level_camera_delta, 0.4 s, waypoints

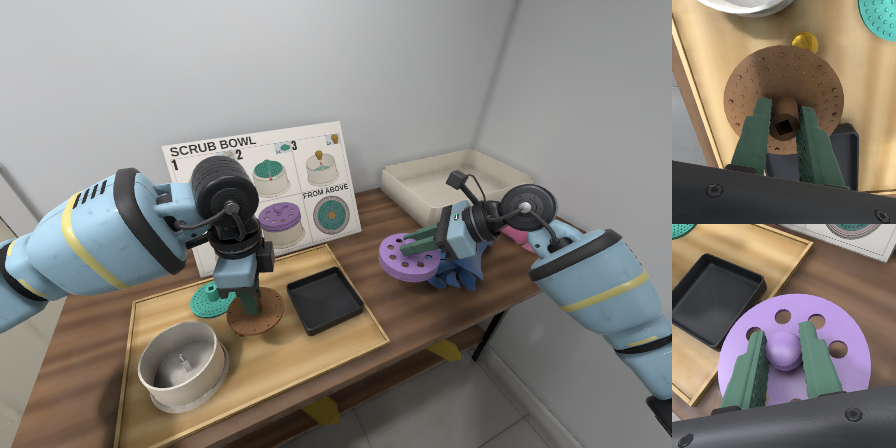R 145 373 428, -72 62 31, 39 -1 92, 24. L -138 389 304, 0 100 -1, -9 1 100, 21. Base. Camera 1302, 0 60 80, 100 0 0

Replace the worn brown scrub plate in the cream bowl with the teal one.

R500500500500500500476 L594524561501499500480 B500500500
